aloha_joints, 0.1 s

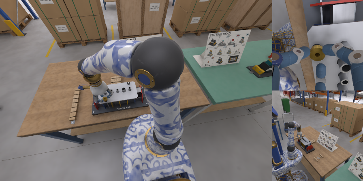R joints -38 13 7 112 -2 55 82, 344 279 174, 0 0 -100, 81 -59 0, 29, tips 0 -23 145, 21 6 146, -16 17 146. Torso joints 523. Base. Camera 10 139 714, 54 -10 -83, -18 -98 0
[-0.665, 0.233, 0.124, 1.955, -0.032, 0.953, 1.434, 0.21, 0.000, -0.023, 0.145, 0.021, 0.006, 0.146, -0.016, 0.017, 0.146, 0.523, 0.000, 0.000, 0.000]

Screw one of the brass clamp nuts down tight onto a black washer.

[-0.663, 0.200, 0.126, 1.912, -0.026, 1.031, 1.429, 0.32, 0.000, -0.030, 0.146, 0.028, 0.014, 0.146, -0.026, 0.017, 0.146, 0.523, 0.000, 0.000, 0.000]
